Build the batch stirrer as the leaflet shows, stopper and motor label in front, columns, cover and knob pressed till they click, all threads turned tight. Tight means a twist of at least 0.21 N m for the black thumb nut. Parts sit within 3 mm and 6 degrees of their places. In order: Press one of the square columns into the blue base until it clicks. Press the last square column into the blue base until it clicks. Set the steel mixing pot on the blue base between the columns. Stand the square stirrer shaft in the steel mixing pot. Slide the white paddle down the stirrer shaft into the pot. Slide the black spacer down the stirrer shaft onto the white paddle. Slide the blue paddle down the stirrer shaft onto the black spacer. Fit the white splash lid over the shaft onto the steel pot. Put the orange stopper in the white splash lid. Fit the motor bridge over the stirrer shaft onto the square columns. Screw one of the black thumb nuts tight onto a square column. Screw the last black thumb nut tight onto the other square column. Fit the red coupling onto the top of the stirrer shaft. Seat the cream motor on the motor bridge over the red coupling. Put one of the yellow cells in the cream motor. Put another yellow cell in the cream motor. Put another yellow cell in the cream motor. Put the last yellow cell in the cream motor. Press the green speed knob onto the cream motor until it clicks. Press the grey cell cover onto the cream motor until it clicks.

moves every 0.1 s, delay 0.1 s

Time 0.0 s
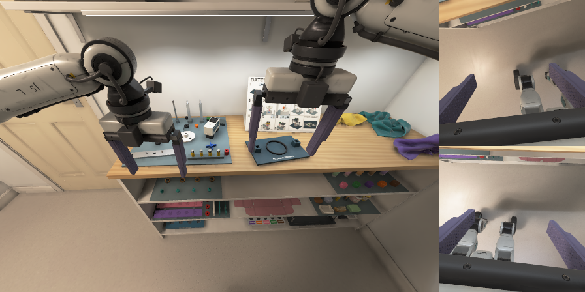C541 R535557313500600500600500492128e598509278 L457577312500600500600500492128e388526286 E505541

hold
R506500497500501500500
R514500493500502500500
R527500487500507500500
R539500481500513500500
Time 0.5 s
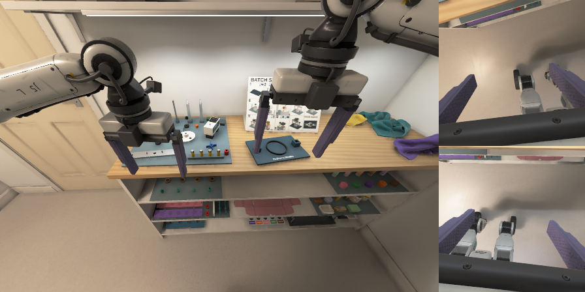C541 R539557311500600500599500489128e601509276 L457577312500600500600500492128e388526285 E505541

R547500477500517500500
R551500475500519500500
R549499476499519500500e533508460
R543499478499516500500e526507463
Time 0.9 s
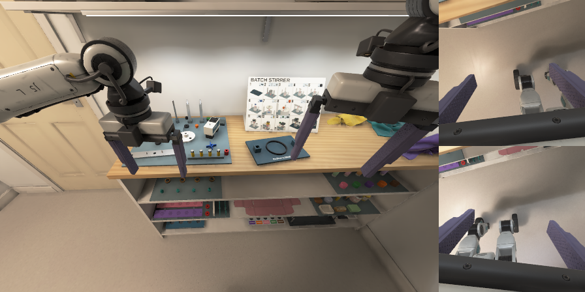C541 R560557301499600501593501463128e617513262 L457577312500600500600500492128e388526285 E505541

R533500483499511499500
R523501489499506499500
R513500494
hold
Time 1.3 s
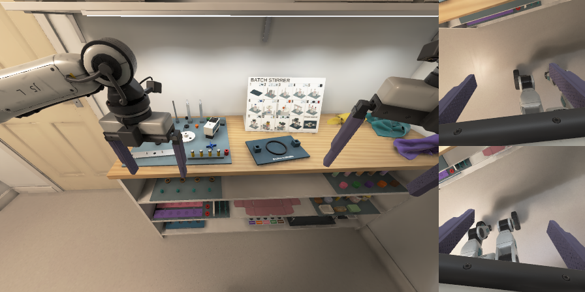C541 R573557294499600500587501450128e626516249 L457577312500600500600500492128e388526285 E505541

hold
hold
B500500495
B500500483
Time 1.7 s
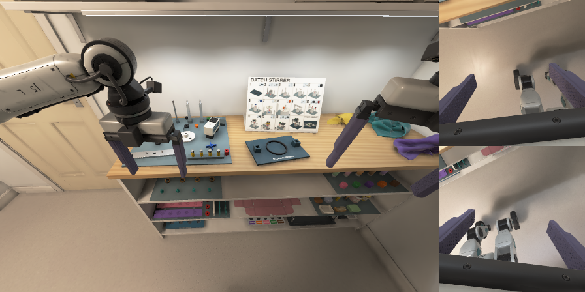C541 R574557294500600500587500450128e627517248 L457577312500600500600500492128e388526285 E505541

B500500468
R502500500 L501500500 B500500454
R502500499 B500500443
L501500500 B500500435
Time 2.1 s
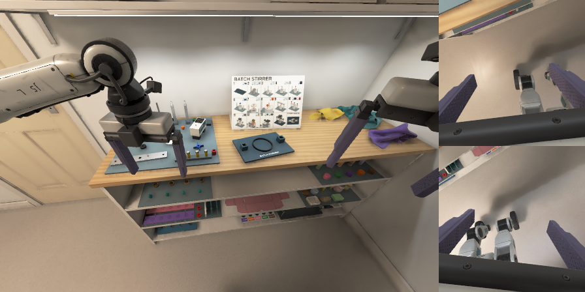C541 R574557294500600500587500450128e626517251 L457577312500600500600500492128e387526283 E505541

L501500500 B500500432
B500500434
B500500440
B500500449
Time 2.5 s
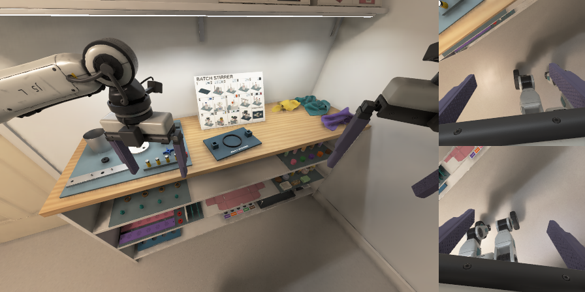C541 R574557293500600500587500450128e626517251 L457577312500600500600500492128e387526283 E505541

B500500461
B500500475
R499500501 L499500500 B501500490
L498500500 B507500499
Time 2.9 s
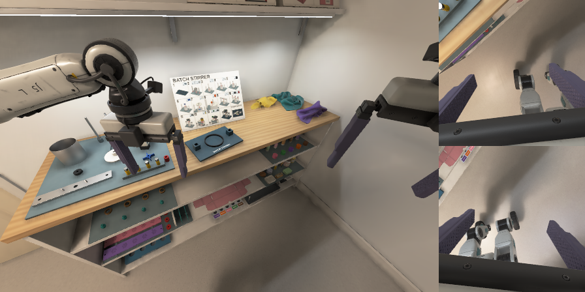C541 R574557293500600500587500450128e627517248 L457577312500600500600500492128e388526285 E505541

B518500502
R500501502 B530500501
B541500499
B550500499
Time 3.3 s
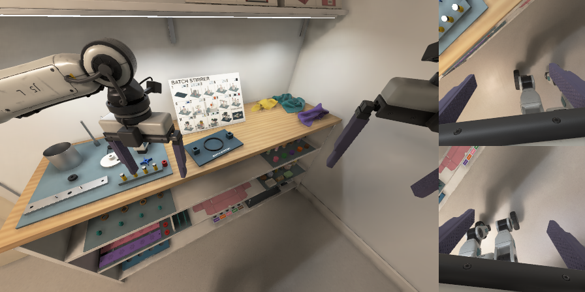C541 R574557294500600500587500450128e627517246 L457577312500600500600500492128e388526283 E505541

B557500499
B561500500
B563500500
B563500499
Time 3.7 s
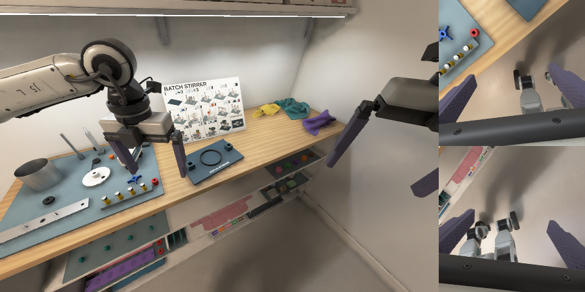C541 R574557294500600500587500450128e627517244 L457577312500600500600500492128e388526282 E505541

B560500499
B555500500
B548500500
B538500500
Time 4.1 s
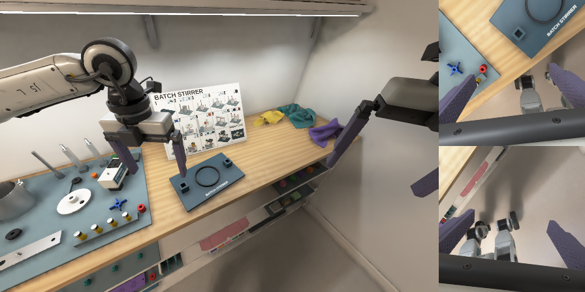C541 R574557294500600500587500450128e627517245 L457577312500600500600500492128e388526282 E505541

B528500500
B516500500
hold
B500500504
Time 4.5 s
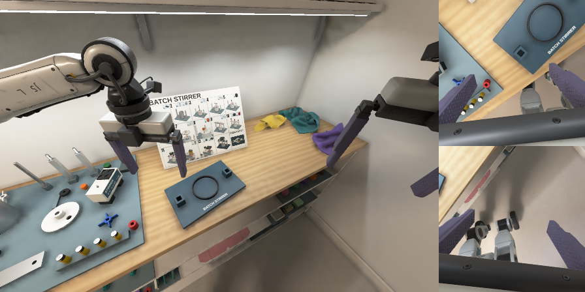C541 R574557294500600499587500450128e627517247 L457577312500600500600500492128e388526285 E505541

B499500507
hold
hold
hold
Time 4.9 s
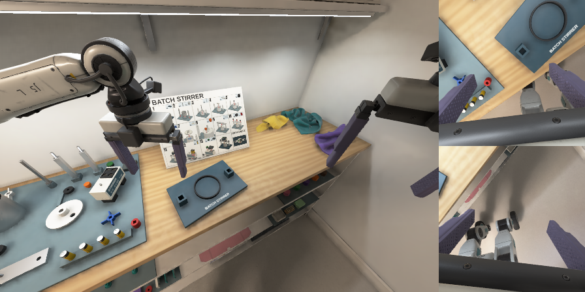C541 R574557294500600500587500450128e627517248 L457577312500600500600500492128e388526285 E505541

hold
L500500500
hold
hold
E501500
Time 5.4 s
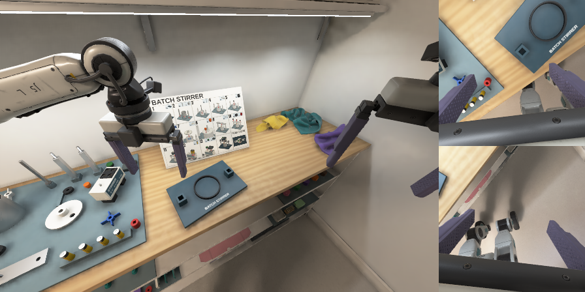C541 R574557294500600500587500450128e627517248 L457577312500600500600500492128e388526285 E505541

E517499
E545498
E575497
E592497
